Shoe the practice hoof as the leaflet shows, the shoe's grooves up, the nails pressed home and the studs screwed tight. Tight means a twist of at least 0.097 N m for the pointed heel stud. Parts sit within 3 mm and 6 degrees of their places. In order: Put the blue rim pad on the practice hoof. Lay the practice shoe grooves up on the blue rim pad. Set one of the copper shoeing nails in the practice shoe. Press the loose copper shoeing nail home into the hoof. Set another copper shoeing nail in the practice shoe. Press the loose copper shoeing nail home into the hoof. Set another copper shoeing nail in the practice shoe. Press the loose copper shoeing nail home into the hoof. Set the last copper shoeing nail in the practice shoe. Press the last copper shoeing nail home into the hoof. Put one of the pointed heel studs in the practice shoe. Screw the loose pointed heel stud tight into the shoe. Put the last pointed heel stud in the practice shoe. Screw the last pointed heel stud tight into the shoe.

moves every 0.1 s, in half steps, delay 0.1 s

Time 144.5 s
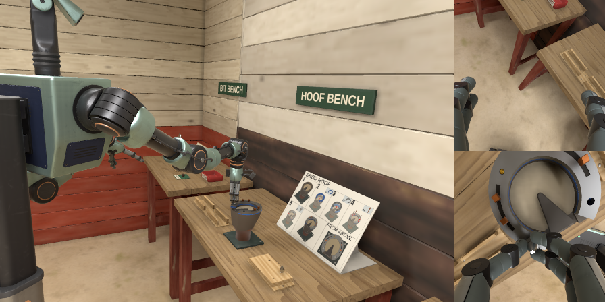C513 R513629562500600501477501403001t500490645i512509645m488508646e471567494 L384603597532574559595475480126t500575645i512426647m488426647e335605505

hold
hold
R497500495500500500500t500514493i500490496m500489495
R495496496500498500500t500505498i500497499m500496499
R495492496500494500500t500499500i500501500m500501500
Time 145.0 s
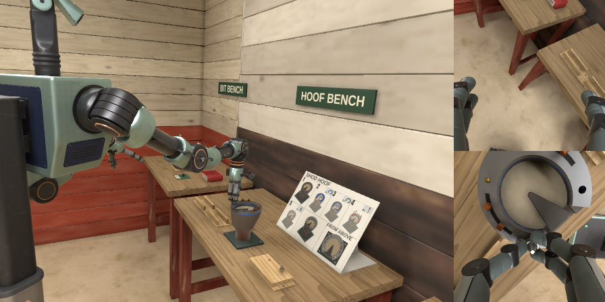C513 R513629562500600500465500406001t500490645i512509645m488508646e471567494 L384603597532574559595475480126t500575645i512426647m488426647e335605505

R495490496500482500500t500498500i500502500m500502500
R495490496500446500500t500498500i500503500m500504500
R494492497500410500500t500497499i500504500m500505500
R495496496500390500500t500495499i500506500m500507500
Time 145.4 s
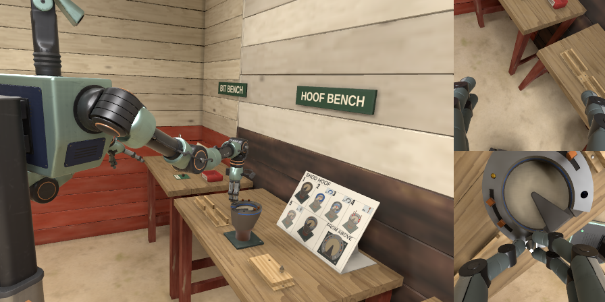C513 R513628562500600500491500400009t500486646i512513646m488511646e470567494 L384603597532574559595475480126t500575645i512426647m488426647e335605505

R496498497500388500500m500506500
R498498496502386499500m500503500
R498498496502386499500i500500501
R497498495500386500500
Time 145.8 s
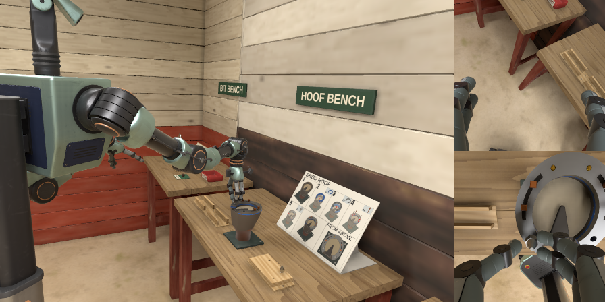C513 R512628562500600500557500418018t500482645i512518646m488517646e470568494 L384603597532574559595475480126t500575645i512426647m488426647e335605505

R496498493500384500500
R497496495500388500500
R499498494500388500500
R500496496500384500500
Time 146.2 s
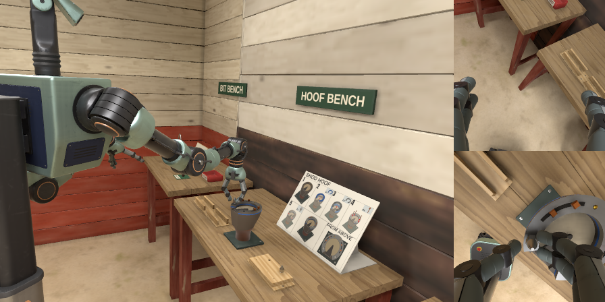C513 R512628561500600500598500483018t500481645i512517647m488517646e470569493 L384603597532574559595475480126t500575645i512426647m488426647e335605505

R500498496500386500500
R500498496500388500500
R500498496500388500500
R500498496500386500500
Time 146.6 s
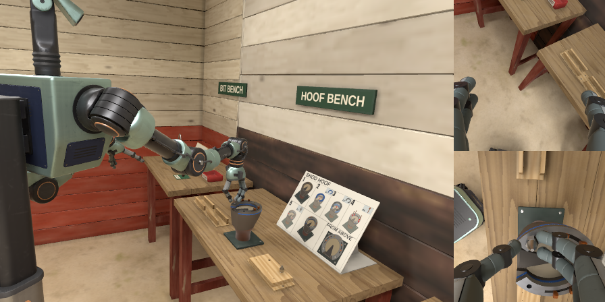C513 R512628561500600500575500567018t500481645i512517647m488517646e470569493 L384603597532574559595475480126t500575645i512426647m488426647e335605505

R501498497500384500500
R501498497500384500500
R502496499500384500500
R502496499500386500500
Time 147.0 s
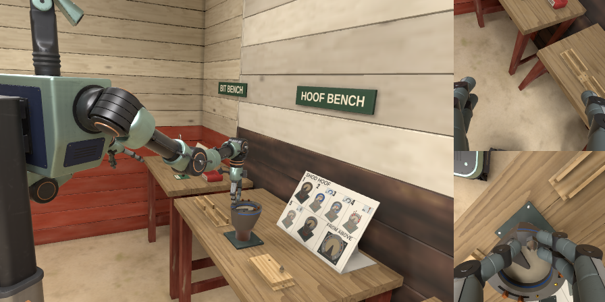C513 R513628560500600500513500599018t500481645i512517647m488517646e470569493 L384603597532574559595475480126t500575645i512426647m488426647e335605505

R502498499500386500500
R501500497500384500500
R500500500500386500500
R500498500500384500500
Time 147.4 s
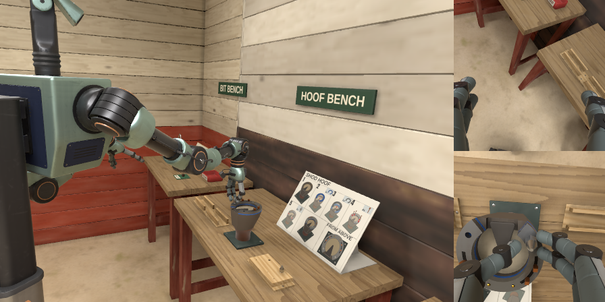C513 R514628561500600500438500579018t500481645i512517647m488517646e471568493 L384603597532574559595475480126t500575645i512426647m488426647e335605505

R498498501500388500500
R498498501500386500500
R496498502500394500500
R497498499500432500500
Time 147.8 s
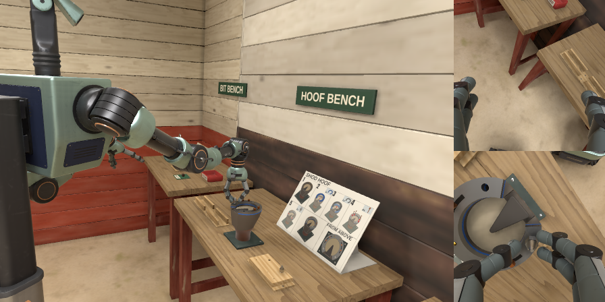C513 R514628561500600500400500509018t500481645i512517647m488517646e471567494 L384603597532574559595475480126t500575645i512426647m488426647e335605505

R498498496500472500500
R498498496
hold
Rt500503500i500495499m500496500
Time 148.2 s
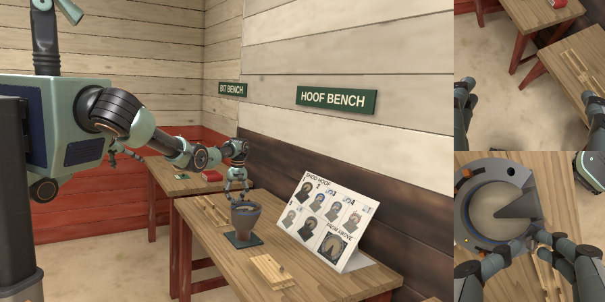C513 R514628562500600500402500478018t500481645i512517647m488517646e471566494 L384603597532574559595475480126t500575645i512426647m488426647e335605505

Rt500504500
Ri500495500m500496500
Rt500504500i500501500m500495500
Rt500504500i500501500
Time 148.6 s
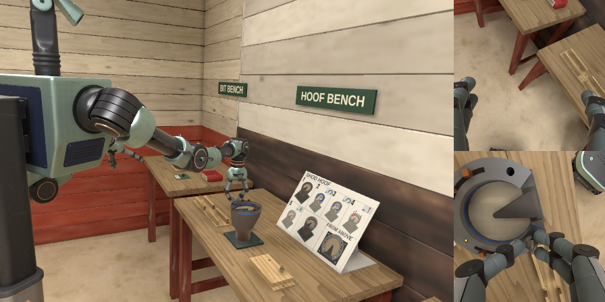C513 R514628562500600500402500478010t500486645i512513647m488512646e471566494 L384603597532574559595475480126t500575645i512426647m488426647e335605505

Rt500504501m500495500
Rt500499500m500495500
Rm500495500
Rt500504499i500498499m500498499
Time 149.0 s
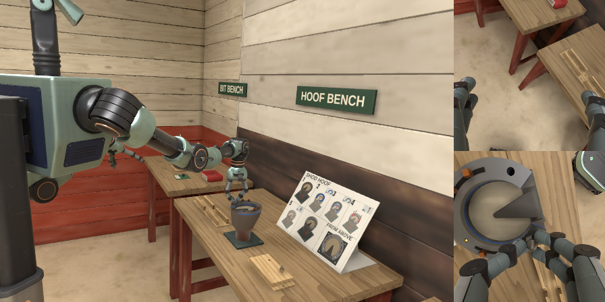C513 R514628562500600500402500479008t500487645i512514647m488508647e471566494 L384603597532574559595475480126t500575645i512426647m488426647e335605505

Rt500512496i500492497m500493496
R500498496500504500500t500515494i500489496m500490495
R498498496500522500500
R497498495500546500500
R497496495500576500500
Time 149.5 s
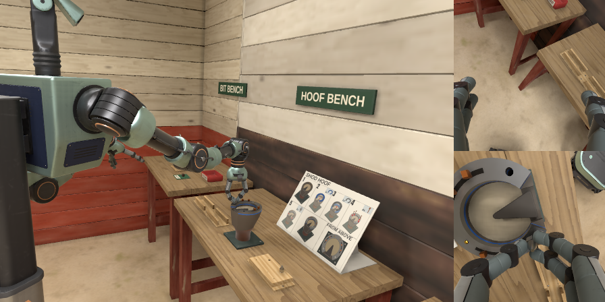C513 R514628562500600500401500484003t500490645i512512646m488507646e471566494 L384603597532574559595475480126t500575645i512426647m488426647e335605505

R496498493500596500500
R496498493500608500500t500514493i500490496m500490495
R494498494500612500500t500516492i500488495m500488494
R494498494500610500500t500518491i500487495m500487494
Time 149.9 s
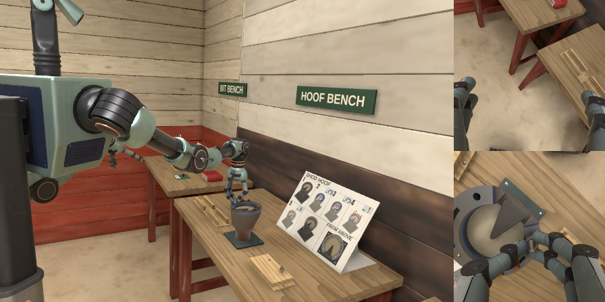C513 R514628561500600500411500545002t500490645i512512646m488507646e471567494 L384603597532574559595475480126t500575645i512426647m488426647e335605505

R493496495500612500500
R494496497500610500500
R492498498500612500500
R493498499500612500500
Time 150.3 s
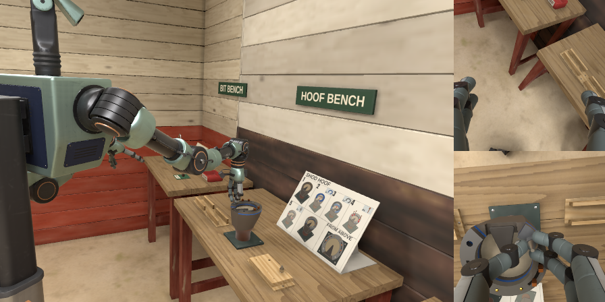C513 R514628560500600500468500595002t500490645i512512646m488507646e471568493 L384603597532574559595475480126t500575645i512426647m488426647e335605505

R493496499500612500500t500516492i500489495m500489495
R493496499500610500500t500518491i500488495m500487494
R494498501500610500500
R494498501500610500500
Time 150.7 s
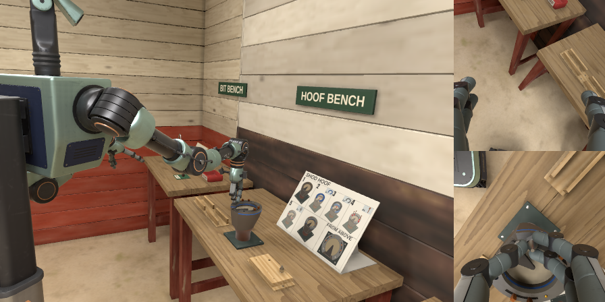C513 R513628560499600500545501589002t500490645i512512646m488507646e471569493 L384603597532574559595475480126t500575645i512426647m488426647e335605505

R495496503501612497500
R495498503499612498500
R497498504500610500500
R497496504500612500500
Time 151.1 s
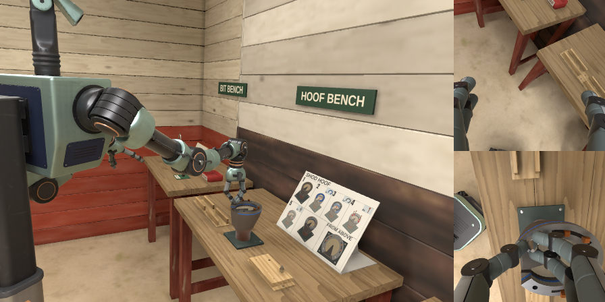C513 R512629561500600500594500533001t500490645i512512646m488507646e470569493 L384603597532574559595475480126t500575645i512426647m488426647e335605505

R499496503502612499500
R499498503502614499500
R501498502502612499500
R501498502500612500500
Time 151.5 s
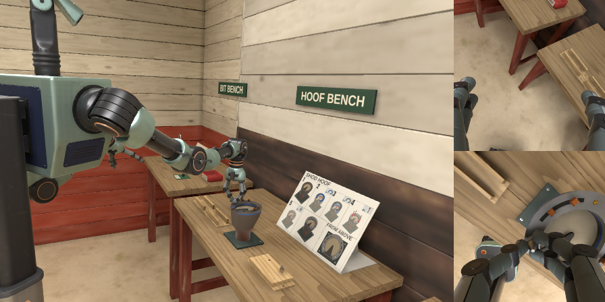C513 R512629561500600500585500448001t500491645i512512646m488507646e470568493 L384603597532574559595475480126t500575645i512426647m488426647e335605505

R503498501500612500500
R503498501500610500500
R502498499499612498500
R504498498499610498500
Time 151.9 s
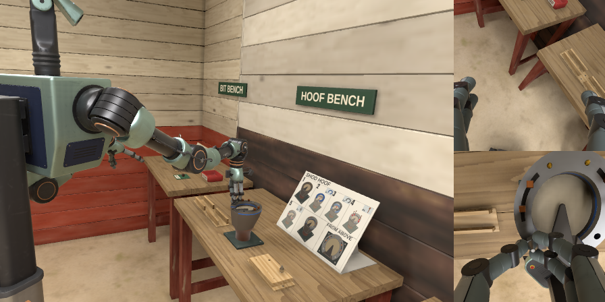C513 R513629562500600500523500403001t500491645i512512646m488507646e471567494 L384603597532574559595475480126t500575645i512426647m488426647e335605505

R503498496500604500500
R501498497500568500500t500515492i500488495m500489495
R500498496500528500500t500517491i500487495m500488495
Rt500512494i500491496m500492496
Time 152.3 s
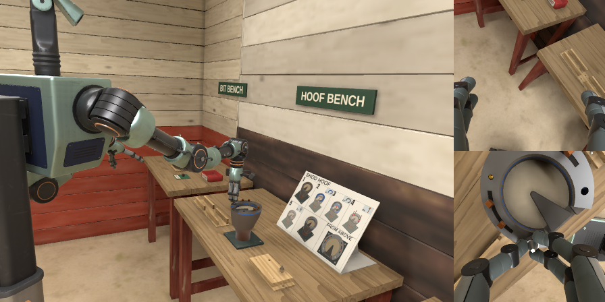C513 R513629562500600500467500406001t500491645i512512646m488507646e471566494 L384603597532574559595475480126t500575645i512426647m488426647e335605505

hold
Rt500509496i500493498m500494498
R498496496t500503498i500497499m500498499
R498494496500498500500t500499500i500501500m500501500
R498494496500492500500t500498500i500502500m500502500
R498492496500482500500t500498500i500503500m500503500
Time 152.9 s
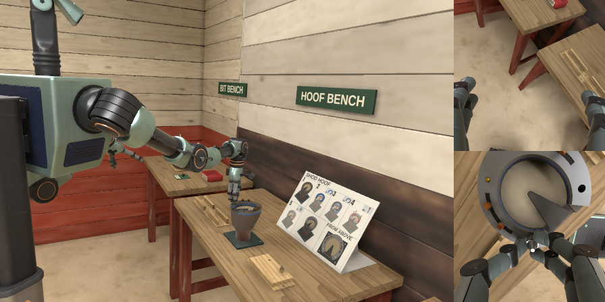C513 R513628562500600500465500406004t500489645i512513646m488508646e471566494 L384603597532574559595475480126t500575645i512426647m488426647e335605505

R498492496502448499500t500497500i500504500m500504500
R496496497502412499500t500495500i500505500m500508500
R495498496500392500500i500502500m500509500
R495498496500388500500i500500501m500508500
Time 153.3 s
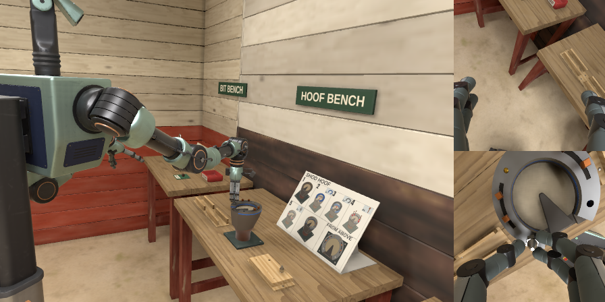C513 R513628562500600500499500400012t500485645i512517646m488512646e471567494 L384603597532574559595475480126t500575645i512426647m488426647e335605505

R496498497500386500500i500499500m500502500
R495498496500386500500i500499500
R497496495500386500500t500499500m500498500
R496498493500386500500
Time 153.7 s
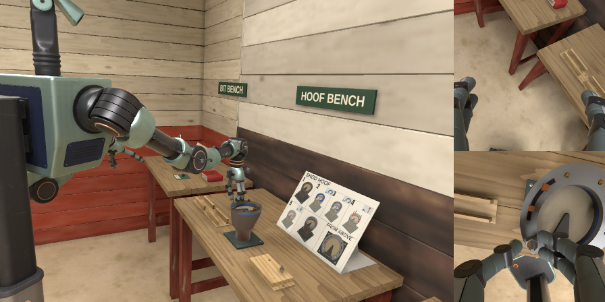C513 R512628562500600500578500437018t500483645i512517647m488518646e470568494 L384603597532574559595475480126t500575645i512426647m488426647e335605505

R499498494500386500500
R499498494500388500500
R500496496500388500500
R499498494500384500500
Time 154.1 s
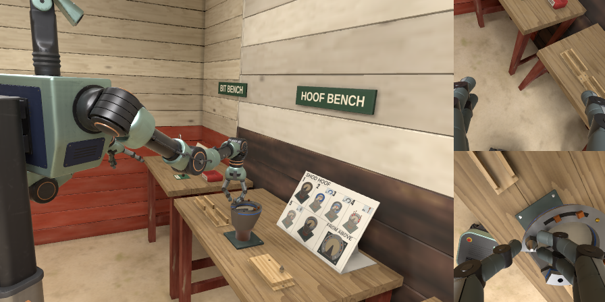C513 R512628561500600500600500501018t500482645i512517647m488517646e470569493 L384603597532574559595475480126t500575645i512426647m488426647e335605505

R500498496500386500500
R500498496500386500500
R501496497500386500500
R501496497500386500500
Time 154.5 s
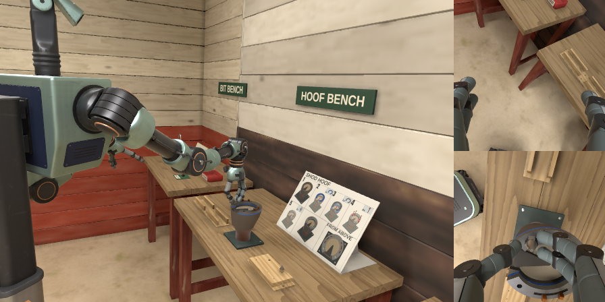C513 R513628561500600500569500573018t500482645i512517647m488517646e470569493 L384603597532574559595475480126t500575645i512426647m488426647e335605505

R501496497500386500500
R501498497500386500500
R501498497500388500500
R501500497500388500500
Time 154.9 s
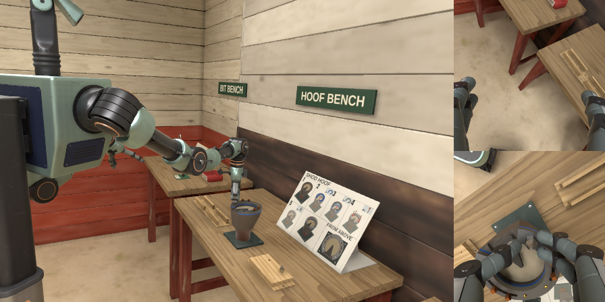C513 R513628561500600500495500600018t500482645i512517647m488517646e471569493 L384603597532574559595475480126t500575645i512426647m488426647e335605505

R499500498500386500500
R500500500500388500500
R498498501500386500500
R498498501500386500500
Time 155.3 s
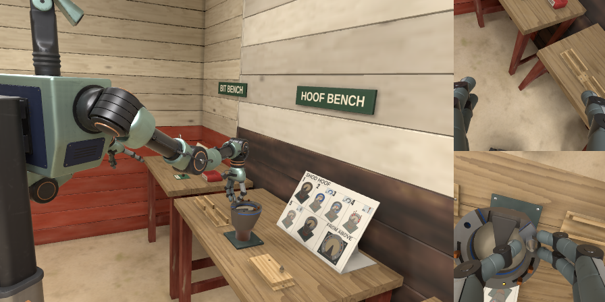C513 R514628561500600500425500567018t500482645i512517647m488517646e471568493 L384603597532574559595475480126t500575645i512426647m488426647e335605505

R498498501500386500500
R497498499500394500500
R497498499500430500500
R498498496500470500500
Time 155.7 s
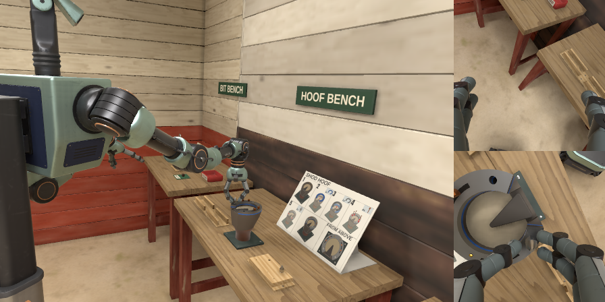C513 R514628562500600500401500487018t500482645i512517647m488517646e471567494 L384603597532574559595475480126t500575645i512426647m488426647e335605505

hold
R498498496
Rt500503500i500496500m500497500
Rt500504500i500495500m500496500
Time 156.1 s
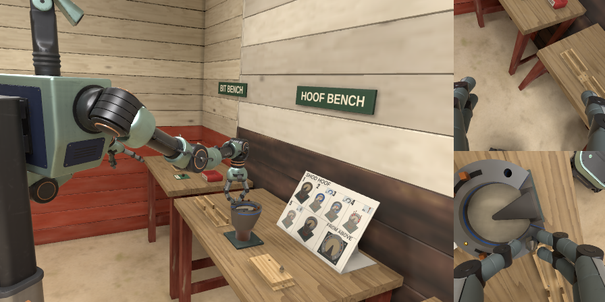C513 R514629561500600500402500482018t500482645i512517647m488517646e471567494 L384603597532574559595475480126t500575645i512426647m488426647e335605505

Rt500504500i500495500m500496500
Rt500504500i500495500m500496500
Rt500504500i500495500m500496500
Rt500504500i500500499m500496500
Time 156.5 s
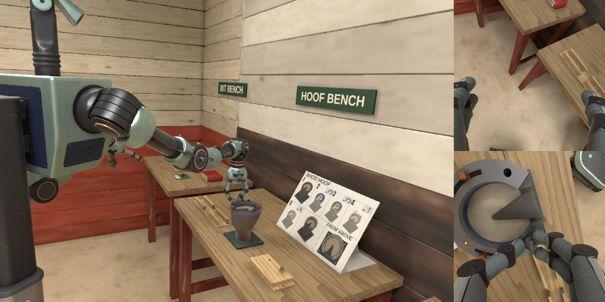C513 R514628562500600500402500482008t500487645i512512647m488512646e471567494 L384603597532574559595475480126t500575645i512426647m488426647e335605505

Rt500499500i500501499m500496500
Rm500495500
Rm500495500
Rt500501500m500497500
Rt500508497i500495498m500495497
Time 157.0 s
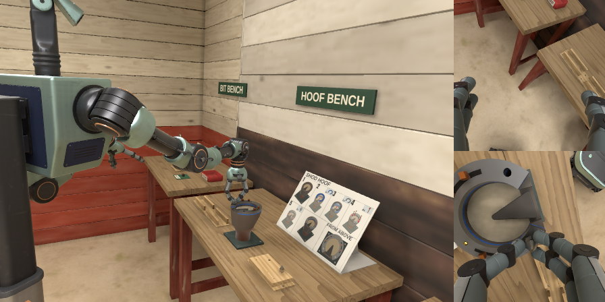C513 R514628562500600500402500482007t500486645i512513646m488508647e471567494 L384603597532574559595475480126t500575645i512426647m488426647e335605505

Rt500515493i500490496m500490494
R500498496500504500500t500519490i500486494m500486492
R498496496500522500500t500512495i500491497m500491496
R498496496500546500500
R497496495502576499500m500492497
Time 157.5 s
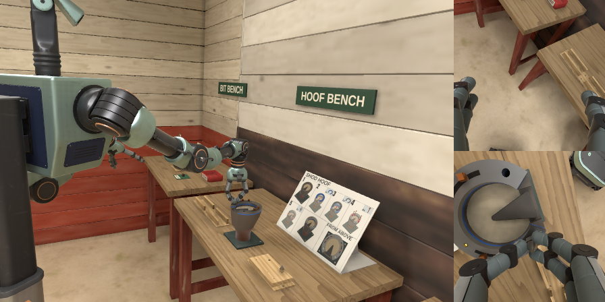C513 R514629562500600500401500488002t500489644i512511645m488507646e471567494 L384603597532574559595475480126t500575645i512426647m488426647e335605505

R499496494502598499500t500511495
R497496495500608500500
R497498495498610501500t500512494i500491496m500491496
R495498496500610500500t500514493i500489495m500489495
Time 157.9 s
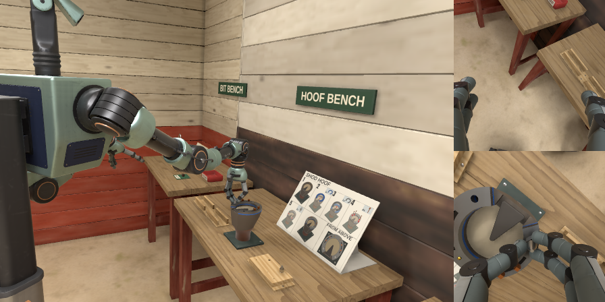C513 R514629561500600500417500556003t500489645i512511646m488507646e471567493 L384603597532574559595475480126t500575645i512426647m488426647e335605505

R494496494500612500500t500512494i500490496m500491496
R495496496500612500500t500511495i500492497m500492496
R494498497500610500500t500513494i500490496m500491496
R494496497500610500500t500511495i500491496m500492496
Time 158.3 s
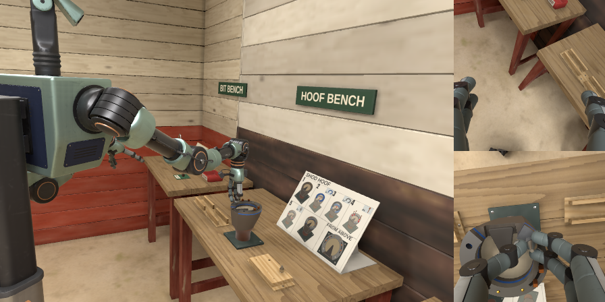C513 R514629561500600500471500596002t500489645i512511646m488507646e471568493 L384603597532574559595475480126t500575645i512426647m488426647e335605505

R494496497500610500500m500492497
R495496498500612500500t500513494i500490496m500491496
R493498499500610500500t500515493i500489495m500489495
R494496501500610500500t500516492i500487494m500488494
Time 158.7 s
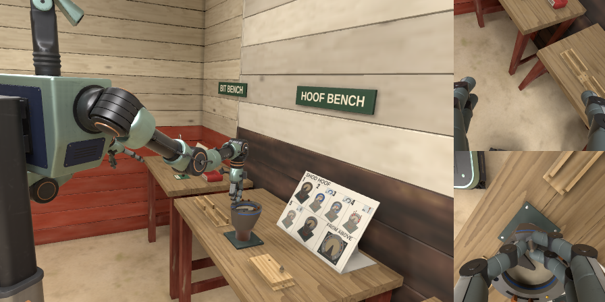C513 R513629560500600500547500588002t500489645i512511646m488507646e471569493 L384603597532574559595475480126t500575645i512426647m488426647e335605505

R496496500500610500500
R496496500500610500500t500516492m500487494
R496496502500612500500
R496496502500610500500
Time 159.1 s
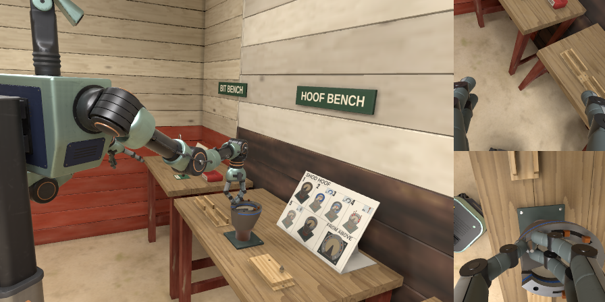C513 R512629561499600500595500530002t500490644i512511645m488507646e470569493 L384603597532574559595475480126t500575645i512426647m488426647e335605505

R496496502499612498500t500515493i500488495m500489495
R498496501499612498500t500516492i500487495m500488495
R499496503500610500500
R501498502502612499500i500486494
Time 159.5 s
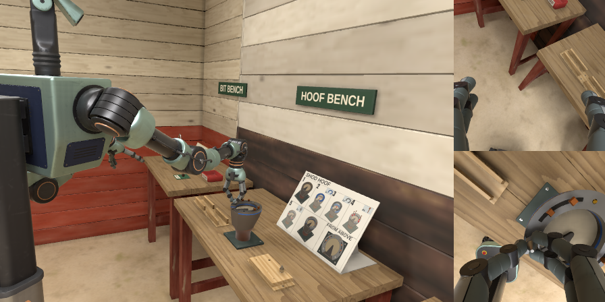C513 R512629561500600500584500446002t500490644i512511646m488507646e470568494 L384603597532574559595475480126t500575645i512426647m488426647e335605505

R500498500502610499500m500487494
R502498499500612500500
R502498499500610500500
R502498499500610500500t500514493i500488495m500489495
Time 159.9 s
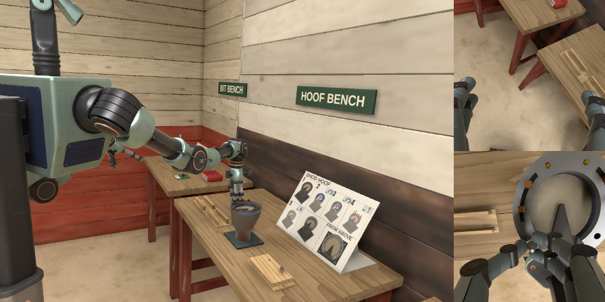C513 R513629562500600500523500403002t500490644i512511646m488507646e471567494 L384603597532574559595475480126t500575645i512426647m488426647e335605505

R501498497500604500500t500516492i500486494m500488494
R501496497500566500500
Rt500511495i500490496m500492497
hold
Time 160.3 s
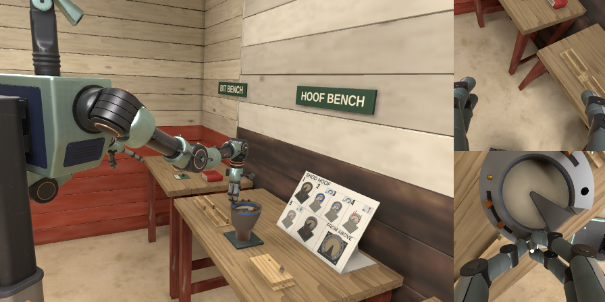C513 R513629562500600500466500406002t500490644i512511646m488507646e471567494 L384603597532574559595475480126t500575645i512426647m488426647e335605505

R498498496500500500500
hold
Rt500508496i500492497m500494497
R498496496t500503499i500497499m500498499
R498494496500498500500t500499500i500501500m500501500
R499492498500492500500t500498500i500502500m500502500
